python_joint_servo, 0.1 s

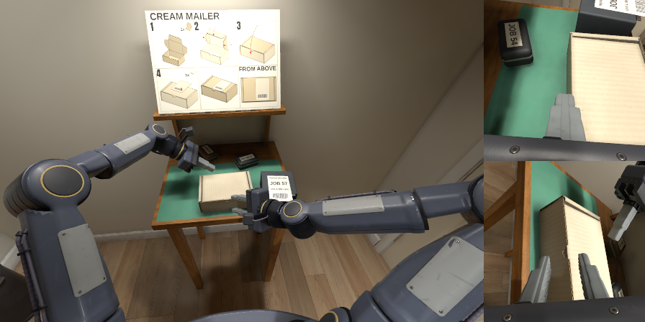R joints 41 29 66 137 32 -19 39, 425 -24 88, 61 62 -50, 63 1 78, 32. L joints 8 48 18 65 17 68 88, 596 58 89, -1 -75 -66, -100 0 2, 0. Torso joints 435. Camera 57 -8 596, 74 -7 -67, -9 -100 0
right.servo_j([0.717, 0.508, 1.157, 2.384, 0.556, -0.329, 0.683])
right.gripper.move(0.032)
left.servo_j([0.136, 0.840, 0.314, 1.137, 0.293, 1.179, 1.542])
left.gripper.move(0.000)
torso.move(0.435)

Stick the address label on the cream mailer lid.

right.servo_j([1.108, 0.553, 1.382, 2.504, 0.177, -0.363, 0.799])
left.servo_j([0.101, 0.746, 0.276, 1.242, 0.268, 1.105, 1.624])
